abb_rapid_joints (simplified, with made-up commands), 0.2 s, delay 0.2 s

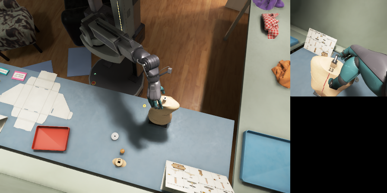R joints -73 112 112 -20 -71 60, 289 655 1170, -9 38 -92, 94 33 4, 78, tips 15 1 122, 21 94 122, 4 94 123, -12 94 119, -28 93 103. Torso joints 627. Base. Camera 635 755 2178, -29 -18 -94, -52 86 0
MoveAbsJ [-73.1,111.6,112.3,-20.0,-71.4,60.4], v10, fine, tool0;
g_MoveTo 78.2;
Set_thumb [14.9,0.7,121.7];
Set_index [21.3,93.7,121.9];
Set_middle [3.8,94.3,123.0];
Set_ring [-12.2,94.4,119.3];
Set_little [-27.7,93.5,102.5];
Set_torso [627.4];
Set_base [0.0,0.0,0.0];

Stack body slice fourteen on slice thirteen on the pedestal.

MoveAbsJ [-72.4,114.4,114.3,-19.2,-74.0,58.8], v60, fine, tool0;
g_MoveTo 78.0;
Set_thumb [14.6,1.0,121.6];
Set_index [21.3,93.9,121.7];
Set_middle [3.7,94.3,122.7];
Set_ring [-12.0,94.6,119.3];
Set_little [-27.7,94.1,102.7];
Set_base [0.1,-0.2,0.0];
